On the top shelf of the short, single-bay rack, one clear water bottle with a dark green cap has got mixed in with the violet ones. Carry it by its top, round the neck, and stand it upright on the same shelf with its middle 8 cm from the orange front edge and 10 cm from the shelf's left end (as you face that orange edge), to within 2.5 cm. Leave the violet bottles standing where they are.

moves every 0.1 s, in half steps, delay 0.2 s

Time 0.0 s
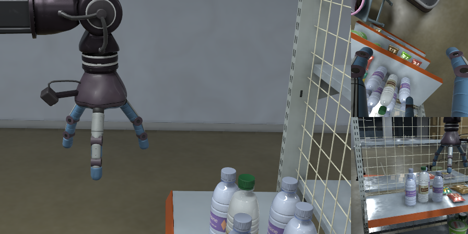C520 R469580435500600500498500600142t500418647i571541647m429541647e445519429

hold
R508500500502502496500t500506500i495497500m505497500
R524500503502504490500t500512500i490494500m510494500
R544498504505508482500i490494500m510494500
R562496503507512478500t500509499i491495499m509495499
R576494504510514472500t500506500i491495500m509495500
R588490504510516469500t500506500i490495500m510495500
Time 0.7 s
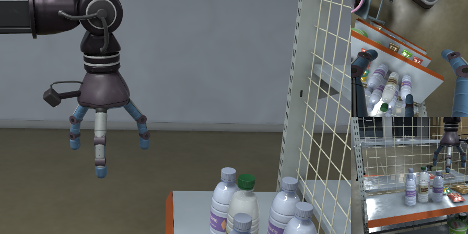C520 R472580435504600501499499600127t500428647i562536647m438536647e445519428

R597486506510518467500t500506500i490494500m510494500
R604482508512518465500t500507500i490494500m510494500
R609478507513518464500t500507500i490494500m510494500
R610472508515518462500t500508500i490494500m510494500
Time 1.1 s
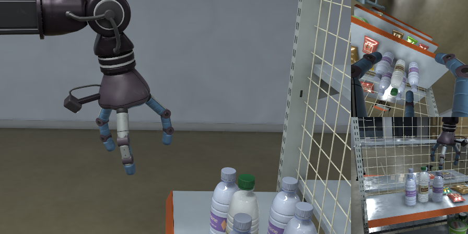C520 R486579436520598505507493600105t500436647i551530647m449530647e449519427

R609468507516518464500t500508500i490494500m510494500
R606466507516518464500t500509500i490494500m510494500
R599464505516516467500t500509500i496497500m504497500
R590464504514514468500t500509500i495497500m505497500
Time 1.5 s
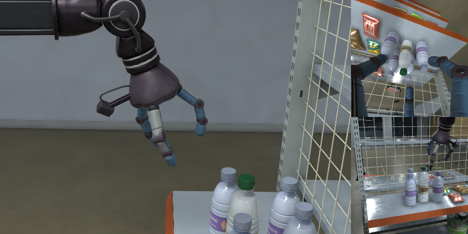C520 R504575438540591509515484597082t500445647i540523647m460523647e455519426

R578466505513512472500t500512500
R563468505510508475500t500503499i493496498m507496498
R544476504508506482500t500513497i481489494m519489494
R525484501t500503500i500501500m500501500
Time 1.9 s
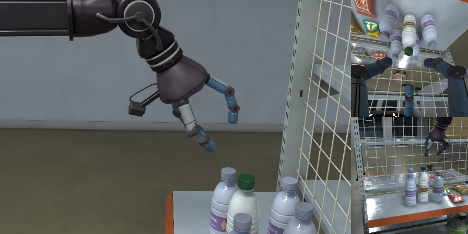C520 R520569439556582512519473594064t500457647i534519647m466519647e461519426

Rt500509499i494497499m506497499
Rt500498502i510506503m490506503
Rt500498501
hold
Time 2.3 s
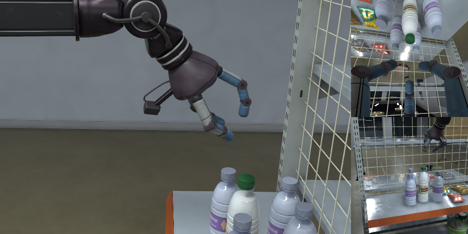C520 R526566439563577514519468593047t500465646i526515645m474515645e463519426

R499502501
R500510500e499510501
R500524500e499524501
R500544500e501540501
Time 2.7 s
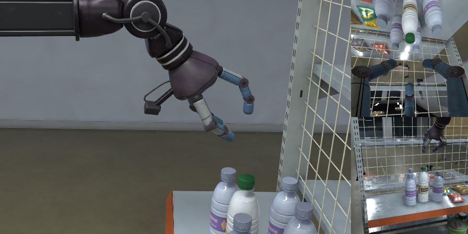C520 R526566439563577514519468593057t500463647i532518647m468518647e463519426

R500560500e504554502
R500572500e506560503
R500572500e506560503
R500570500500500497500e504560502
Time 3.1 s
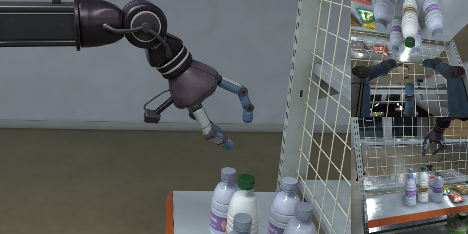C520 R526570439563577514519468593058t500463647i532519647m468519647e463524426

R500568500e501560501
R500568500e501560501
R500566500e500560500
R500558500e496560498
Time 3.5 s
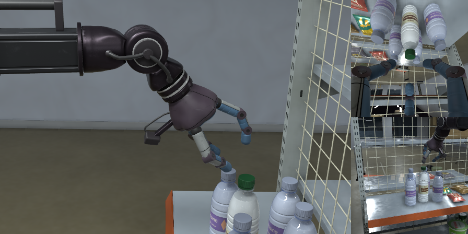C520 R526582439561578513520469593058t500463647i532519647m468519647e463534426

R500542500e493548498
hold
hold
hold
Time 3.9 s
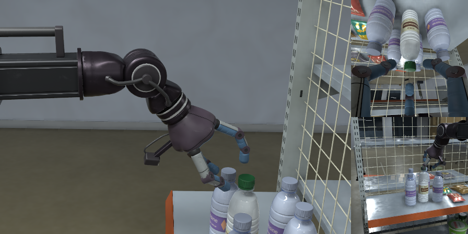C520 R526591439562577513519468593058t500463647i532519647m468519647e463544426

hold
R511504503500500503500
R524508505498500507500
R536516510498500513500
R543520512496500517500
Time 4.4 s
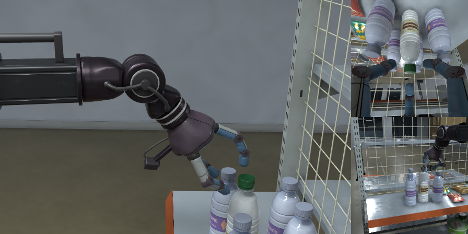C520 R526592439563577513519468593058t500463647i532519647m468519647e463545426

R543524512496500520500
R539522510496500520500t500503500i497498500m503498500
R528520507496500517500t500502499i497498499m503498499
R517514504498500513500t500508498i490494497m510494497
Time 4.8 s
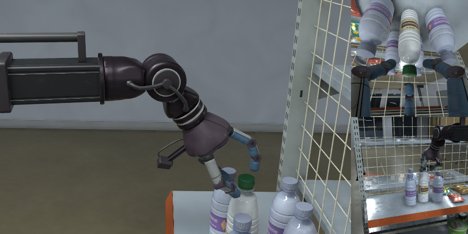C520 R532595441557582512522471593058t500463647i532519647m468519647e472545428

R507508502t500503500i497498500m503498500
Rt500506499i493496498m507496498
Rt500499501i502501501m498501501
Rt500501501i500500501m500500501
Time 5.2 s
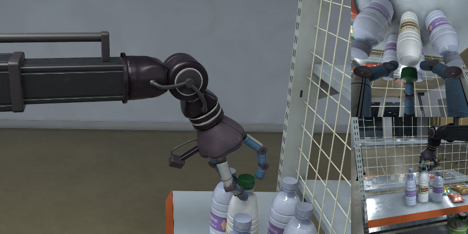C520 R535598442550586511524474594044t500469645i526515645m474515645e480545430

Rt500503501i499499502m501499502
hold
Rt500505500i496498500m504498500
Rt500505500i495497500m505497500
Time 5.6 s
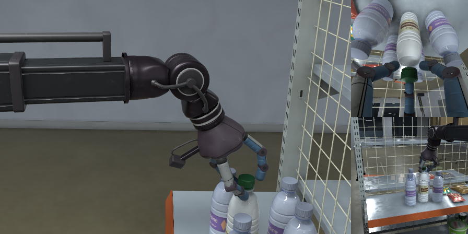C520 R535598442549586511524474594042t500471647i525514647m475514647e480545430

Rt500505500i495497500m505497500
Rt500505500i495497500m501500500
Rt500501500i499499500m502499499
Rt500507497i491495496m511494495
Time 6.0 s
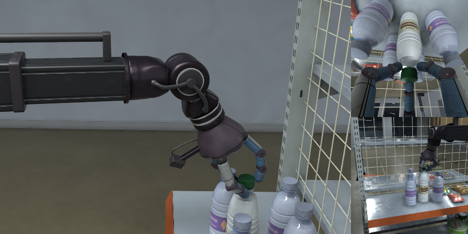C520 R535598442550586511524474594033t500476647i521512647m478513647e480545430

Rt500512494i484491491m519489490
Rt500513494m518490491
Rt500512495m516490492
Rm516491493
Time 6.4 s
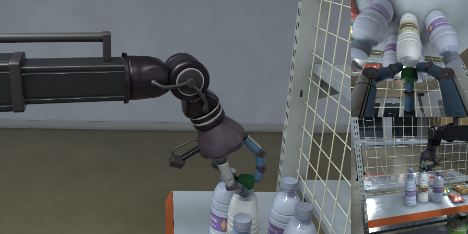C520 R535598442549586511524474594030t500477646i519511647m479512647e480545430

hold
Ri486491493
hold
hold
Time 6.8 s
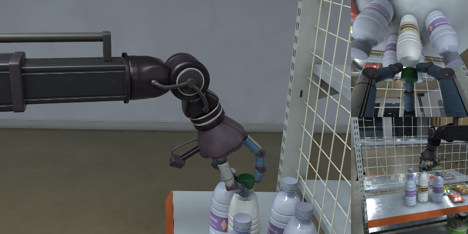C520 R535598442549586511524474594029t500478646i519511646m480512646e480545430

R500496500
R500484500e500484500
R500470500e500470500
R500460500t500513495i484490492e501462501
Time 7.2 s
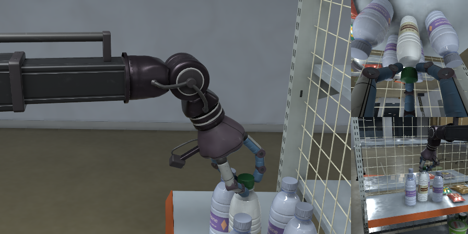C520 R535598442549586511524474594029t500478646i519511646m480511646e480545430

R500466500t500515494i482490491m514490492e500468500
Rt500517493i480488489m516489491
R499490499t500517492i479488488m516489490
Rm517489490
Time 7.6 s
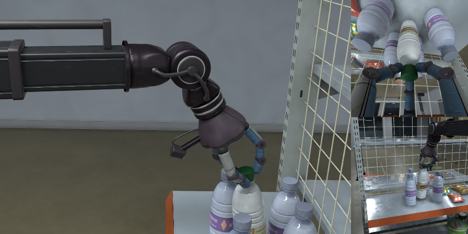C520 R535593442549586511524474594027t500478646i519510646m483510646e481540430

hold
hold
hold
R492498500i480487488
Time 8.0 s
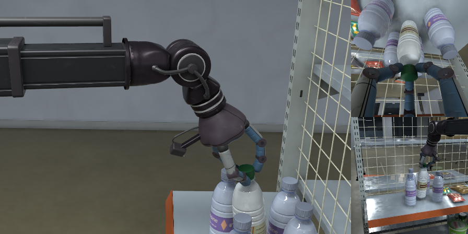C520 R535592442549586511524474594026t500478646i518511646m483510646e481539430

R483498499
R469498498499498499500
R452498498
R436498498
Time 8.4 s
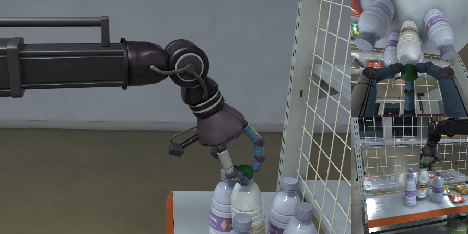C520 R534592442549586511524474594026t500478646i519510646m483510646e480539430

R422498500500498500500i481486488m516489490
R409498507500496500500
R400498518500494500500
R399498538500490500500
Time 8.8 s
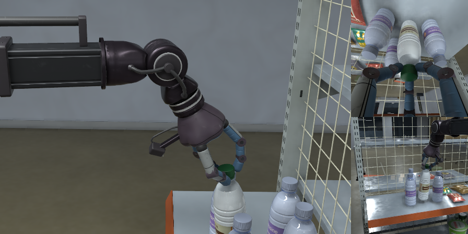C520 R524592442549586511523475594026t500478646i519510646m483510646e471539429

R404498558499488499500
R419498584499484499500
R438498602500482500500
R465500616500482500500
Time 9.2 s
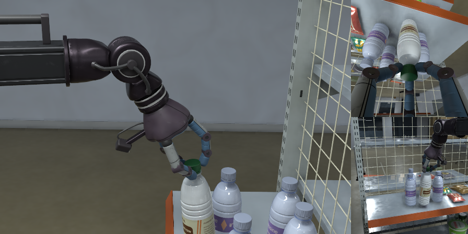C520 R509592448549586513518475595026t500478646i519510646m483510646e456539432

R485500624500482500500
R505500628500482500500
R517500625500482500500
R525500620499484501500m515489491
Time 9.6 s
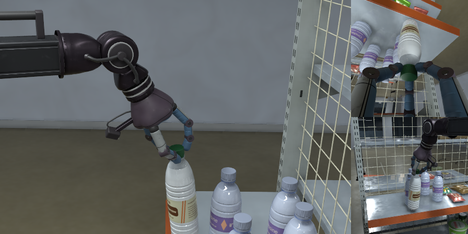C520 R503592466547586517509476597026t500478646i519510646m483509646e450539444

R531502615497486503500
R536504608497488506500
R538506601497490508500
R538508590497492508500
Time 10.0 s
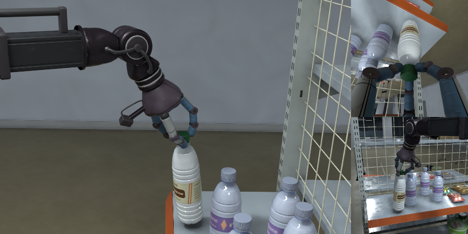C520 R507592486545587520500477597026t500478646i519510646m483509646e456539460

R534508580495492510500t501518491i482485488
R531510564495494510500
R527510551494496511500
R522510534494498511500
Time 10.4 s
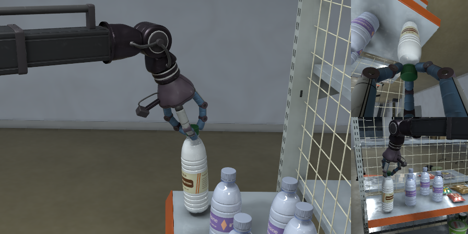C520 R513594501539590520497480598026t500478646i519510646m483509646e466539475

R517508522494498511500t501518491m514490492
R514506512495500510500
R511504506495500507500
R508504503497500506500
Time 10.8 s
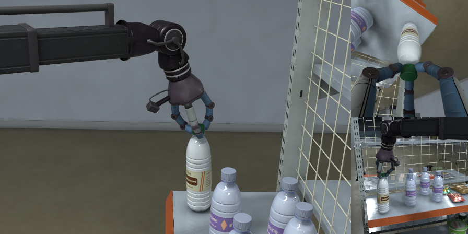C520 R516596507533593518496483598026t500477646i519509646m483509646e474539483

hold
R503502500497500503500t501518491i481486488m513490492
R500500500499500501500
Rt501518491m512490493
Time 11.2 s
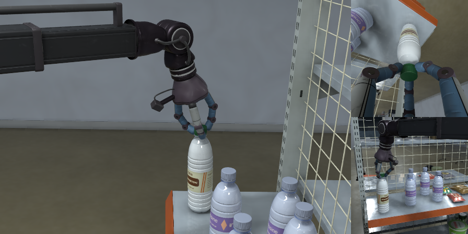C520 R518597507530594516497484599026t500477646i519509646m484509645e477539485

hold
hold
hold
hold
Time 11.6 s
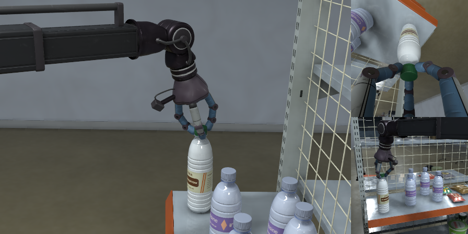C520 R518597507529594515497485599026t500477646i519509646m483509645e478539485

R499502499t501510496i490492495m506495497
Rt500501500i499500500m501500500
Rt500499500i501500500m499500500
Rt500499500i502500500m499501500
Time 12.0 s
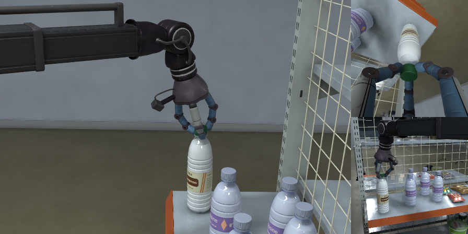C520 R518597507529594515497485599026t500477646i519509646m483509646e478539485

Rt500498500i502500500m498501500
Rt500498500i503501500
Rt500491500i508505500m490506500
Ri508506500m488508500
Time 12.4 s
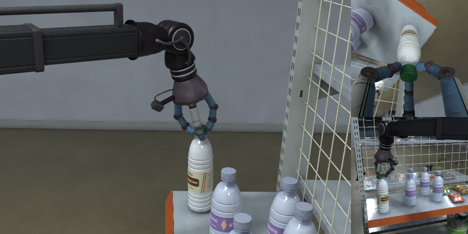C520 R518597507530594515497485599031t500474647i521510646m480510646e478539485

Rm488508500
Rm492506499
Rm499501500
Ri500501500m502499500
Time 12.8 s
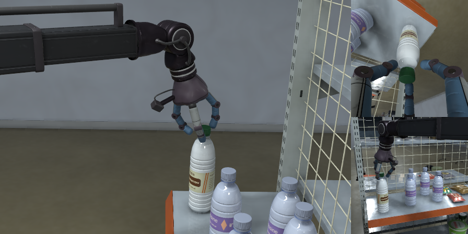C520 R518597507530594515497485599052t500466647i529516646m469518646e478539485

R500496500503500494500t500494500i505504500m498501501
R499490499508500488500t500490500i509506500m494504500
R492478494515500478500i508505500
R481466488520500468500
R463456477525500462500m498501500
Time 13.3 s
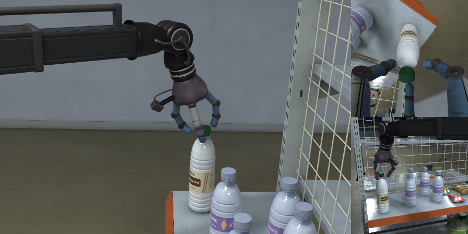C520 R518597507532593516497484599061t500461647i533519647m466519647e477539485

R441450465526500460500
R431452460523500466500
R433460461517500474500
R450474472511500482500
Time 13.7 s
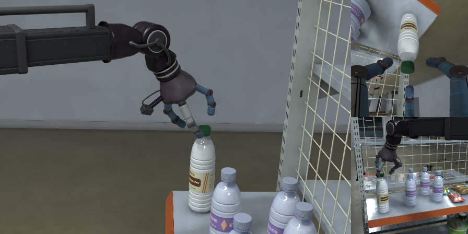C520 R514590505548583527493473596071t500456647i538522646m462522646e462539476

R472486484
R489494494
hold
hold
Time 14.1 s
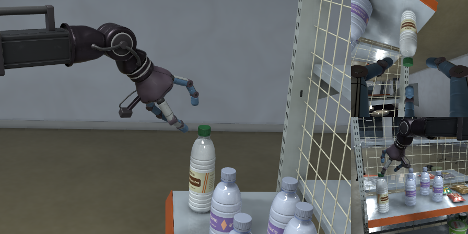C520 R505585500557575533489467594071t500456647i538522646m462522646e447539467

hold
hold
hold
hold
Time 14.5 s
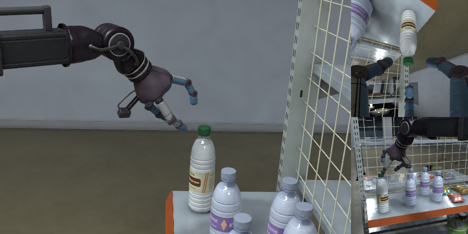C520 R504585500558574533489467594071t500456647i538522646m462522646e447539466

hold
hold
hold
hold
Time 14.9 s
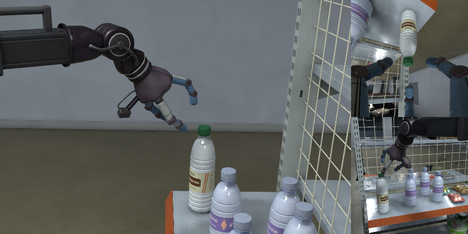C520 R504585500558574533489467594071t500456647i538522646m462522646e447539466

done
